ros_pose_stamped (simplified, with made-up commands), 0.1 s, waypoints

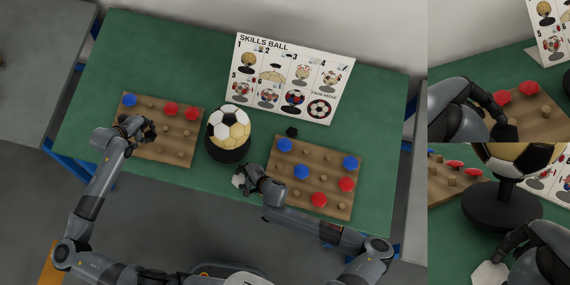R 498 20 796, -13 40 -91, 98 19 -6, 20, tips 17 22 123, 26 72 125, 6 44 70, -13 40 62. L 586 367 908, -2 -40 -91, -100 6 -1, 12, tips 16 -27 123, 25 -65 125, 6 -45 63, -14 -42 56. Base. Camera 103 66 2334, 32 5 -95, 14 -99 0
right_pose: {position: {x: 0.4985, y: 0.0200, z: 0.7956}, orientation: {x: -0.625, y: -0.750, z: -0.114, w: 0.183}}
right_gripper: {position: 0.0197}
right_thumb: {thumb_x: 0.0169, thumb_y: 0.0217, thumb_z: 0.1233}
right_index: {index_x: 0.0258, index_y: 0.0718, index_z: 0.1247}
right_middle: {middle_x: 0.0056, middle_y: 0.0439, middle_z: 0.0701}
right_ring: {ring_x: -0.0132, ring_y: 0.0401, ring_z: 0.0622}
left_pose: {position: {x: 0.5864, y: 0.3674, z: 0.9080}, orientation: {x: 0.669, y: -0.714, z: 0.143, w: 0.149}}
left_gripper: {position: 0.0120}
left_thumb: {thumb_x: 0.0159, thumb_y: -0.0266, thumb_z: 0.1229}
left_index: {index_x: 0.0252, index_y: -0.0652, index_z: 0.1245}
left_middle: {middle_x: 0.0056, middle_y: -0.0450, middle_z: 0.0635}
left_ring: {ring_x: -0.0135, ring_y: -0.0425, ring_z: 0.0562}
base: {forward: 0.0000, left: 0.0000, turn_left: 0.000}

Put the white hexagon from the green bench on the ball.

right_pose: {position: {x: 0.4986, y: 0.0195, z: 0.7934}, orientation: {x: -0.625, y: -0.751, z: -0.114, w: 0.182}}
right_gripper: {position: 0.0049}
right_thumb: {thumb_x: 0.0181, thumb_y: 0.0394, thumb_z: 0.1188}
right_index: {index_x: 0.0238, index_y: 0.0545, index_z: 0.1198}
right_middle: {middle_x: 0.0056, middle_y: 0.0439, middle_z: 0.0677}
right_ring: {ring_x: -0.0132, ring_y: 0.0401, ring_z: 0.0597}
left_pose: {position: {x: 0.5868, y: 0.3674, z: 0.9079}, orientation: {x: 0.665, y: -0.718, z: 0.142, w: 0.149}}
left_gripper: {position: 0.0003}
left_thumb: {thumb_x: 0.0176, thumb_y: -0.0347, thumb_z: 0.1212}
left_index: {index_x: 0.0247, index_y: -0.0575, index_z: 0.1224}
left_middle: {middle_x: 0.0056, middle_y: -0.0450, middle_z: 0.0636}
left_ring: {ring_x: -0.0133, ring_y: -0.0413, ring_z: 0.0576}
base: {forward: -0.0003, left: 0.0000, turn_left: 0.000}
